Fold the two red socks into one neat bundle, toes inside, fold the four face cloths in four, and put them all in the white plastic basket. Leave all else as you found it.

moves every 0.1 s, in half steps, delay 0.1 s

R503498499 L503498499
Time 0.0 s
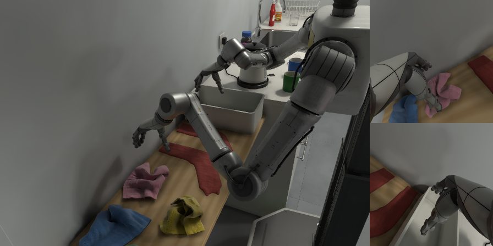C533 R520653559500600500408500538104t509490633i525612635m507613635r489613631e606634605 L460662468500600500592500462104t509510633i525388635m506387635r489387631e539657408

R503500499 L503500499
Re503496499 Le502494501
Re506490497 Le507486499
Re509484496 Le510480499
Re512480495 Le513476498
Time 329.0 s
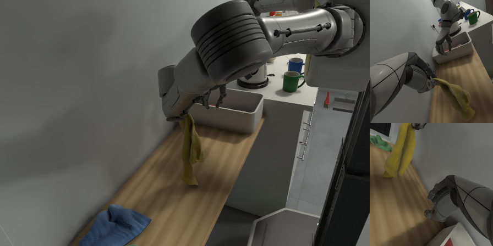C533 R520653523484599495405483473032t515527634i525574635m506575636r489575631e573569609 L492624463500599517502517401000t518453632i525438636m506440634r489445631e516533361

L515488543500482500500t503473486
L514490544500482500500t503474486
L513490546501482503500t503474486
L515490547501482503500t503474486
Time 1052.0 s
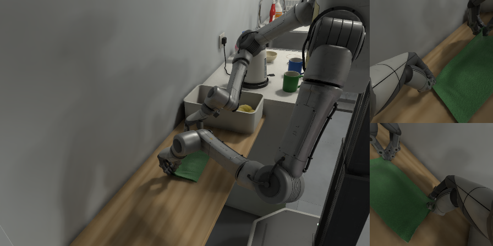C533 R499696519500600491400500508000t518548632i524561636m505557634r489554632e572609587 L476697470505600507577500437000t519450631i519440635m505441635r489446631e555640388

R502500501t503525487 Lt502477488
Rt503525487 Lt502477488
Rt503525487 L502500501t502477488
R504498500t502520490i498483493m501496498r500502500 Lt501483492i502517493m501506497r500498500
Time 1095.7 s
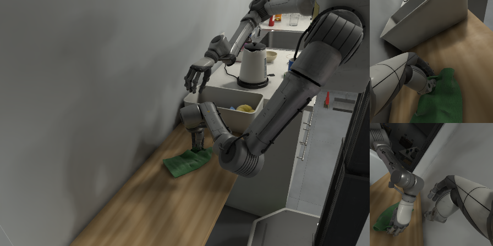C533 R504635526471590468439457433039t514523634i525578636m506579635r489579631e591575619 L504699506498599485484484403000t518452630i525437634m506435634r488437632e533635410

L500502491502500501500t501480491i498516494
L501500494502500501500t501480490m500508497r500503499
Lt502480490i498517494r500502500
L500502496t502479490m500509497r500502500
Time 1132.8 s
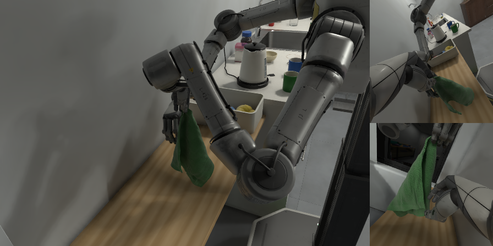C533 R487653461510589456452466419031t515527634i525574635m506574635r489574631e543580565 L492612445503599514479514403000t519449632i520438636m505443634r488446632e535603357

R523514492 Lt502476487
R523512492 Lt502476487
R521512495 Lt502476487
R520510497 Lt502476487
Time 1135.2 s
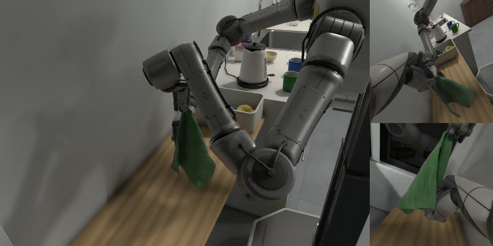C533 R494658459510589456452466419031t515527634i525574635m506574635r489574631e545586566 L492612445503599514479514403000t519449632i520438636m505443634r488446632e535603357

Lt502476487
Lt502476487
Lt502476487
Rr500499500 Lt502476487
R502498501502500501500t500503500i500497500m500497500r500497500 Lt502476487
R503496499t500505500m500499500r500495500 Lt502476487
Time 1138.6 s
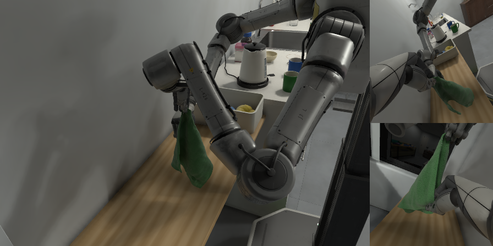C533 R494656463510590457452466419000t517542635i526553635m503551635r489549631e546583569 L492612445503599514479514403000t519449632i520438636m505443634r488446632e535603357

Rt505537482 Lt502476487
Rt505537482 Lt502476487
Rt505537482 Lt502476487
Rt505537482 Lt502476487
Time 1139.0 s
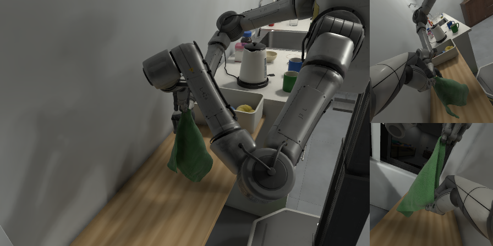C533 R494655465510590457452466419000t517542635i526553635m503551635r489549631e546582570 L492612445503599514479514403000t519449632i520438636m505443634r488446632e535603357

Rt505536482 Lt502476487
Rt505536482 Lt502476487
Rt505537482 Lt502476487
Rt505536482 Lt502476487
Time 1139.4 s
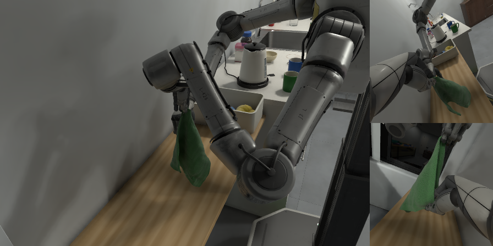C533 R494655465510590457452466419000t517542635i526553635m503551635r489549631e546582571 L492612445503599514479514403000t519449632i520438636m505443634r488446632e535603357

Rt505536482 Lt502476487
Rt505536482 Lt502476487
Rt505536482 Lt502476487
Rt505536482 Lt502476487
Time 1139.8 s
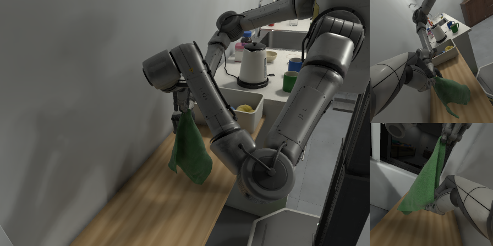C533 R493655465510590457452466419000t517542635i526553635m503551635r489549631e546582570 L492612445503599514479514403000t519449632i520438636m505443634r488446632e535603357

Rt505536482 Lt502476487
Rt505536482 Lt502476487
Rt505536482 Lt502476487
Rt505536482 Lt502476487
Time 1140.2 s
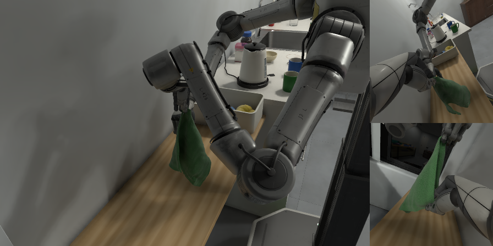C533 R494655465510590457452466419000t517542635i526553635m503551635r489549631e546582570 L492612445503599514479514403000t519449632i520438636m505443634r488446632e535603357

Rt505536482 Lt502476487
Rt505536482 Lt502476487
Rt505536482 Lt502476487
Rt505536482 Lt502476487
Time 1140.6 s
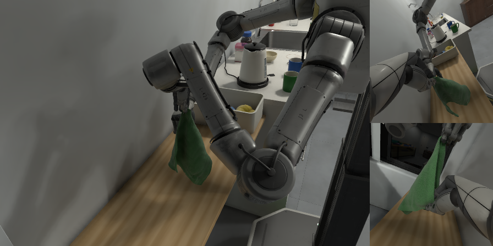C533 R494655465510590457452466419000t517542635i526553635m503551635r489549631e546582570 L492612445503599514479514403000t519449632i520438636m505443634r488446632e535603357

Rt505536482 Lt502476487
Rt505536482 Lt502476487
Rt505536482 Lt502476487
Rt505536482 Lt502476487
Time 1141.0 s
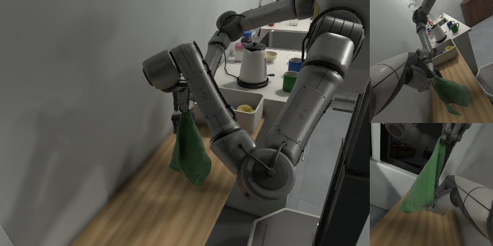C533 R494655465510590457452466419000t517542635i526553635m503551635r489549631e546582570 L492612445503599514479514403000t519449632i520438636m505443634r488446632e535603357

Rt505536482 Lt502476487
Rt505536482 Lt502476487
Rt505536482 Lt502476487
Rt505536482 Lt502476487
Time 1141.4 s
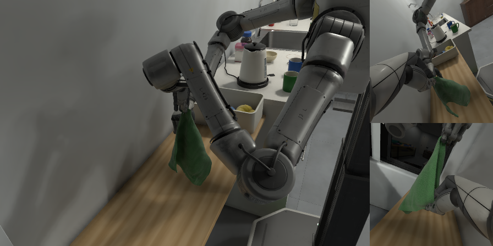C533 R494655465510590457452466419000t517542635i526553635m503551635r489549631e546582570 L492612445503599514479514403000t519449632i520438636m505443634r488446632e535603357

Rt505536482 Lt502476487
Rt505536482 Lt502476487
Rt505536482 Lt502476487
Rt505536482 Lt502476487
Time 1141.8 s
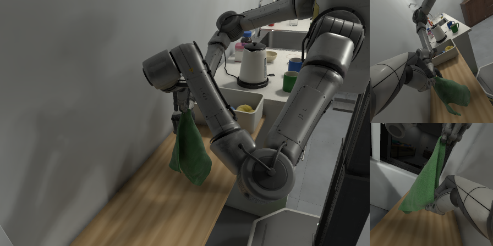C533 R494655465510590457452466419000t517542635i526553635m503551635r489549631e546582570 L492612445503599514479514403000t519449632i520438636m505443634r488446632e535603357

Rt505536482 Lt502476487
Rt505536482 Lt502476487
Rt505536482 Lt502476487
Rt505536482 Lt502476487
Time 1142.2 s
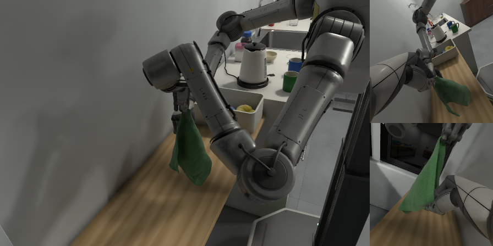C533 R494655465510590457452466419000t517542635i526553635m503551635r489549631e546582570 L492612445503599514479514403000t519449632i520438636m505443634r488446632e535603357

Rt505536482 Lt502476487
Rt505536482 Lt502476487
Rt505536482 Lt502476487
Rt505536482 Lt502476487
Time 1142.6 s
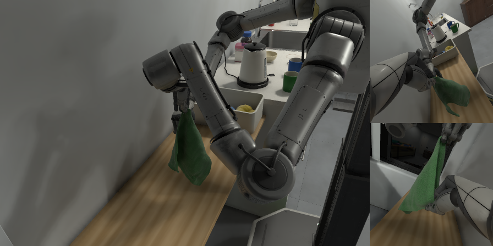C533 R494655465510590457452466419000t517542635i526553635m503551635r489549631e546582570 L492612445503599514479514403000t519449632i520438636m505443634r488446632e535603357

Rt505536482 Lt502476487
Rt505536482 Lt502476487
Rt505536482 Lt502476487
Rt505536482 Lt502476487
Rt505536482 Lt502476487
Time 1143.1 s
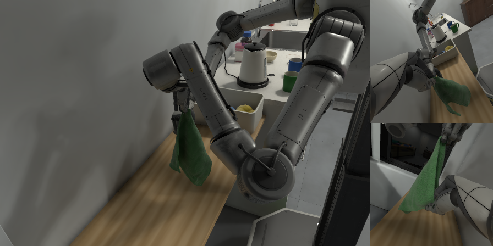C533 R494655465510590457452466419000t517542635i526553635m503551635r489549631e546582570 L492612445503599514479514403000t519449632i520438636m505443634r488446632e535603357

Rt505536482 Lt502476487
Rt505536482 Lt502476487
Rt505536482 Lt502476487
Rt505536482 Lt502476487
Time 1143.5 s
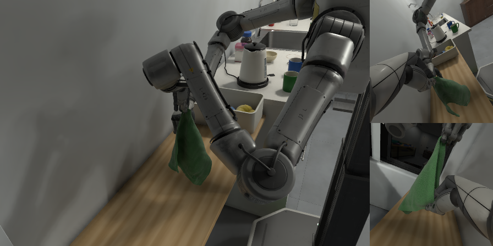C533 R494655465510590457452466419000t517542635i526553635m503551635r489549631e546582570 L492612445503599514479514403000t519449632i520438636m505443634r488446632e535603357

Rt505536482 Lt502476487
Rt505536482 Lt502476487
Rt505536482 Lt502476487
Rt505536482 Lt502476487
R503498506500502500500t505536482 L504498502t502476487
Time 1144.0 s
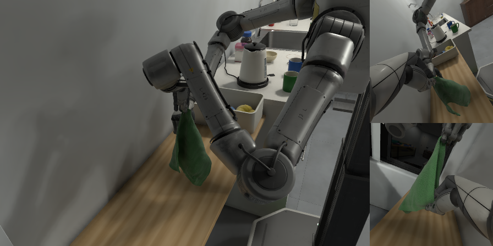C533 R494655465510590457452466419000t517542635i526553635m503551635r489549631e546582570 L492612445503599514479514403000t519449632i520438636m505443634r488446632e535603357

R504496514502506501500t505536482 L501498503500496500500t502476487
R506494519503510499500t505536482 L498500504500492500500t502476487
R505494523503512499500t505536482 L497500505499490502500t502476487
R507494524504512497500t505536482 L497500505497488501500t502476487
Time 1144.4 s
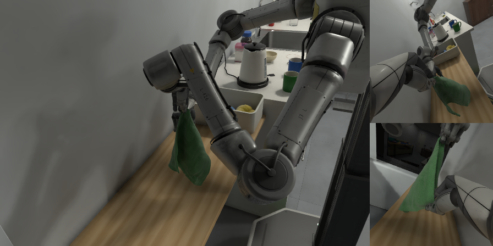C533 R494655468508590458447468421000t517542635i526553635m503551635r489549631e548581574 L491612446502599514483514402000t519449632i520438636m505443634r488446632e535604357

R508494527504514497500t505536482 L494502506498488499500t502476487
R507492529505514498500t505536482 L494502506498488499500t502476487
R506492531505516498500t505536482 L494502506497486501500t502476487
R505490532504518500500t505536482 L493502508497484501500t502476487
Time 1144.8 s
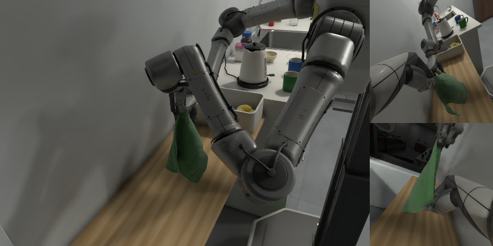C533 R494653474505592460439471426000t517542635i526553635m503551635r489549631e550579580 L489613447502599512493512401000t519449632i520438636m505443634r488446632e535604357

R507490533505518498500t505536482 L492504507498484499500t502476487
R507488533505518498500t505536482 L491504509498484499500t502476487
R504486534505518498500t505536482 L490504510498482499500t502476487
R504486534506520497500t505536482 L491504513498480499500t502476487e494512515
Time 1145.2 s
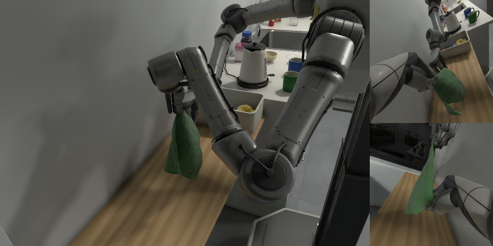C533 R495651481501593463429475434000t517542635i526553635m503551635r489549631e553577586 L487615448501599511505511401000t519449631i520438636m505443634r488446632e535605358

R503484536508520498500t505536482 L490506515498480499500t502476487e493514517
R503484536508520498500t505536482 L490508518498480499500t502476487e492512518
R503482536508520498500t505536482 L489506519498480499500t502476487e490512518
R502482538508520498500t505536482 L491506520498480499500t502476487
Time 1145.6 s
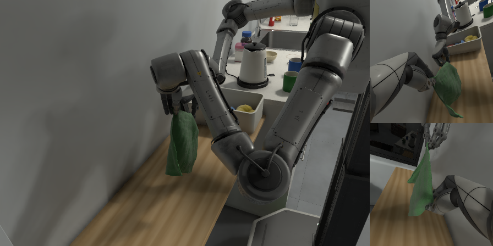C533 R495648489498595469419480444000t517543635i527553635m503551635r489549631e555572590 L484616452502600509520509402000t519449631i520438636m505443634r488446632e534608361

R502482538508522498500t505536482 L490508522499480497500t502476487
R501480535506522497500t505536482i493480490e501468510 L490510522497480496500t502476487
R501480535506522497500t505536482 L488510521498480499500t502476487
R502480533507522495500t505535482 L489510519498478499500t502476487
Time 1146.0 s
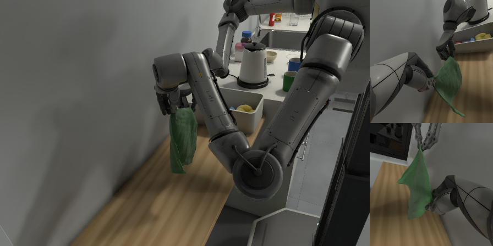C533 R495645496495596474411484457000t517543635i526554636m503550635r489549631e556566594 L481619456502600508534507406000t519449632i520437636m505443634r488446632e533610365

R502480533507522495500t504535483 L493510521498478499500t502476487
R501480532507520495500t504535483 L492508523498478499500t502476487
R499480531507520495500t504535483 L492510523498480499500t502476487
R500478530507520495500t504534483 L492510523498480499500t502476487
